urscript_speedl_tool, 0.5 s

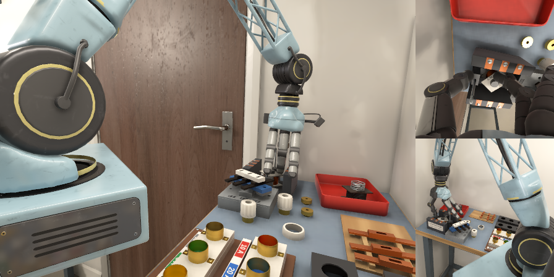R 224 193 673, -5 100 0, -33 -2 -94, 42, tips 0 -36 176, 30 124 157, 0 29 176, -30 124 158. Camera 264, 0 17 99, 100 0 0

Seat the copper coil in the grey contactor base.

speedl(in_tool([0.002, 0.025, 0.001, 0.01, 0.07, 0.18]), a=5)
rq_move(168)
set_thumb([0.000, 0.000, 0.000])
set_index([0.000, 0.000, 0.000])
set_middle([0.000, 0.009, 0.002])
set_ring([0.000, 0.000, 0.000])
